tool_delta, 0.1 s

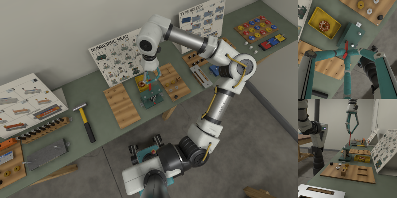R 6 639 353, 2 100 -4, 48 -5 -88, 1, tips 0 -11 199, 5 2 198, -4 2 198. Camera 867, 0 93 36, 100 0 0

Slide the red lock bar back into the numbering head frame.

R501500503504499501505t500516494i488487493m510489494
